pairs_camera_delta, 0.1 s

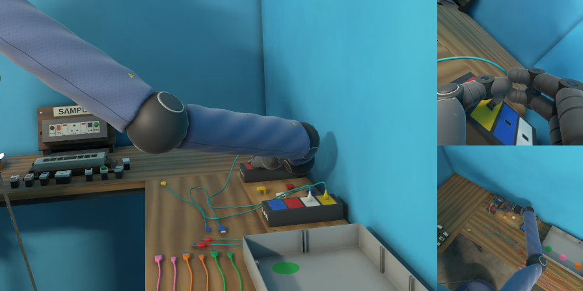R 128 1 1740, -28 -13 95, 71 -70 11, 0, tips 0 -8 159, 15 5 161, -15 5 160. Base. Camera 537, -6 -97 -24

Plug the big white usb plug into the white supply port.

position x=+2 y=+1 z=+2 grip=+1 thumb thumb_x=+0 thumb_y=+4 thumb_z=-3 index index_x=+0 index_y=-4 index_z=-2 middle middle_x=+0 middle_y=-2 middle_z=-1 | base forward=+0 left=+0 turn_left=+0.0
